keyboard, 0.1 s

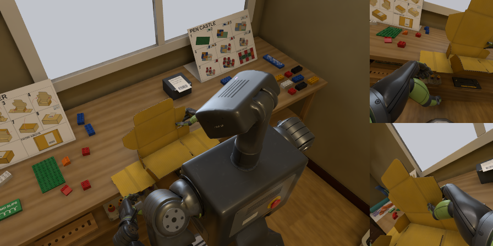R -34 982 897, -81 26 -52, -58 -24 78, 0, tips 19 50 119, 21 62 125, 5 59 124, -12 56 122, -28 58 109. L -165 1058 552, 49 68 55, 76 -3 -65, 65, tips 15 -7 124, 21 -86 125, 4 -87 125, -12 -87 122, -28 -89 109. Base. Camera 1082, 0 73 68, 100 0 0

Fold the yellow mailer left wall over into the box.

L> a2 f4 s6 i3 q1 l2 x1
